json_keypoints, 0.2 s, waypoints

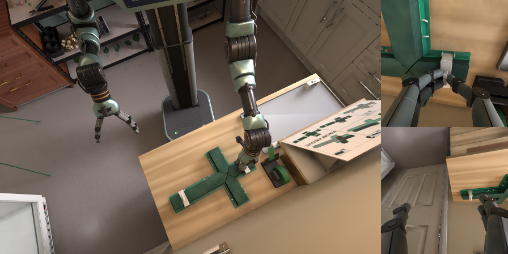R 408 -274 246, 60 1 -80, -12 99 -8, 126, tips 0 -75 146, 12 74 147, -12 74 147. L 586 208 70, 19 -5 -98, -29 95 -11, 4, tips 0 11 145, 12 -10 147, -12 -8 146. Base. Camera 713 12 943, -37 0 -93, 17 98 -7
{"right": {"points": [335.6, -274.3, 341.9, 416.2, -345.8, 251.8, 399.1, -201.2, 240.0], "thumb": [0.0, -74.9, 145.6], "index": [11.5, 73.7, 146.7], "middle": [-11.5, 73.7, 146.7]}, "left": {"points": [563.7, 214.6, 188.1, 582.7, 219.4, 69.1, 589.4, 197.0, 71.6], "thumb": [0.0, 11.4, 145.1], "index": [11.5, -10.2, 147.1], "middle": [-11.5, -8.2, 146.1]}, "base": [0.0, 0.0, 0.000]}

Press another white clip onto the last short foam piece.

{"right": {"points": [335.0, -274.6, 341.9, 415.7, -346.1, 251.9, 398.5, -201.5, 240.1], "middle": [-11.5, 73.6, 146.8]}, "left": {"points": [561.3, 214.4, 174.1, 580.5, 217.5, 55.3, 586.3, 198.4, 57.4], "thumb": [0.0, -18.1, 126.5], "index": [11.5, 14.5, 133.3], "middle": [-11.5, 14.2, 134.3]}, "base": [-0.1, 0.0, 0.000]}
